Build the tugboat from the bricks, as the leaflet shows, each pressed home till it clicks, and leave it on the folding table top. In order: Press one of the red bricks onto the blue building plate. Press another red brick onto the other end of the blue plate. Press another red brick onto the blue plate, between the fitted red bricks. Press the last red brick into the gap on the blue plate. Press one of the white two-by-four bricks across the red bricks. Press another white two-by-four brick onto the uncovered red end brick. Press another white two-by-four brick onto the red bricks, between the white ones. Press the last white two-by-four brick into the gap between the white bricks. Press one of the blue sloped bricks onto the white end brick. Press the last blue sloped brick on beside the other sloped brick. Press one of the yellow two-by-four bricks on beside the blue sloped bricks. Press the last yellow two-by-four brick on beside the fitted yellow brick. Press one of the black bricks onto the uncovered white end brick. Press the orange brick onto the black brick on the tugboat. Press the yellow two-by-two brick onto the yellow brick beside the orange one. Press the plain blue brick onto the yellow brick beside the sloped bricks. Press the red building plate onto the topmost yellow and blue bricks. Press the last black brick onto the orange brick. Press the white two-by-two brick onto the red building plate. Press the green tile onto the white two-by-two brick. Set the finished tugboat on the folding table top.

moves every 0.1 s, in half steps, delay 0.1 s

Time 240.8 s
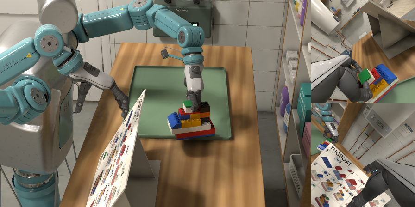C534 R466683521500600500600500492096t515488623i521606624m504606625e380668503 L527729591499600500481500598016t517475607i518433608m506455563e487685677

L509520428e487534415
L505530444
L503532470
L502526490
L502514499
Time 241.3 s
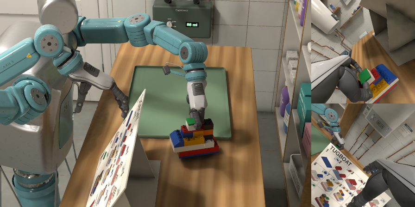C534 R466683521500600500600500492096t515488623i521606624m504606625e380668503 L529736576500600501480499598016t517475607i518433608m506455563e485693658

hold
hold
hold
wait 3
L500504502
L500508502498500501500
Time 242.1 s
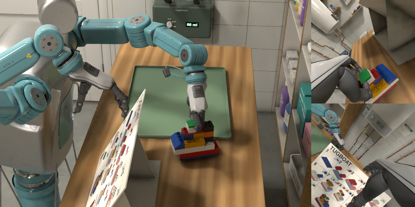C534 R466683521500600500600500492096t515488623i521606624m504606625e380668503 L529737576500600500480500598016t517475607i518433608m506455563e485693658

L500510500
L500506500
L500504498
hold
L500502500
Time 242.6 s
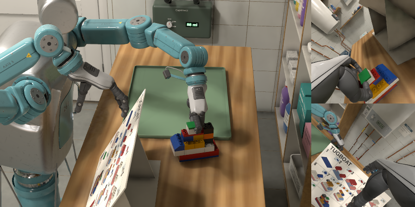C534 R466683521500600500600500492096t515488623i521606624m504606625e380668503 L529738576499600499480501598016t517475607i518433608m506455563e485694658

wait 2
Lt500495498i501506497
Lt500500501i500501500
L502500500t500501500i500499500
Lt500502500i500498500
L500496500t500503500i500498500
L500490500t500504500i500497500
L500474500t498507500i499493500m500501504
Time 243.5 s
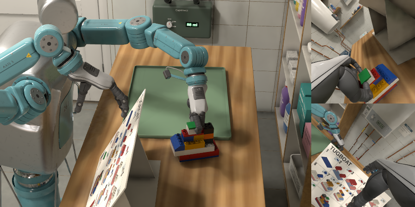C534 R466683521500600500600500492096t515488623i521606624m504606625e380668503 L529738576499600499480500598019t517477607i518431608m506455563e485694658

L500458500t499504499i499494499m500502507
L499436504m500502508
L498418508m500500506
L495416519m500499505
L495424532e495456521
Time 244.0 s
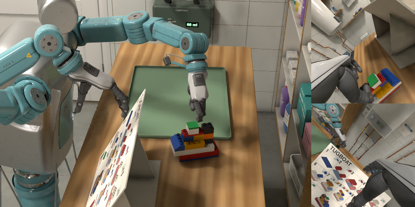C534 R466683521500600500600500492096t515488623i521606624m504606625e380668503 L529725577500600499480501598026t517482606i517424608m506457571e483688656

L496440534e498462526
L496460526m500500501
L497482512
L501492504
hold
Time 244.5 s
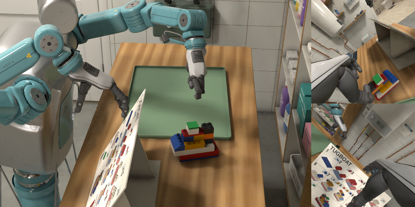C534 R466683521500600500600500492096t515488623i521606624m504606625e380668503 L528711584500600499480501598027t517482606i517424608m506456574e483681662

hold
hold
L500502500
hold
hold
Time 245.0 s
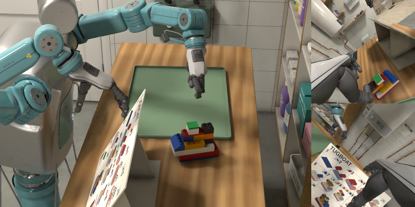C534 R466683521500600500600500492096t515488623i521606624m504606625e380668503 L528711584499600499480501598027t517482606i517424608m506457574e483681661

hold
hold
hold
hold
hold
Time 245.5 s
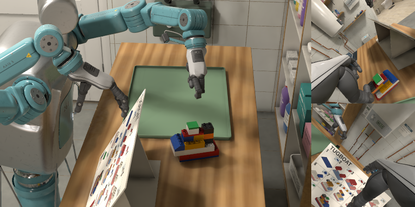C534 R466683521500600500600500492096t515488623i521606624m504606625e380668503 L528711584499600499480501598027t517482606i517424608m506457574e483681661

done
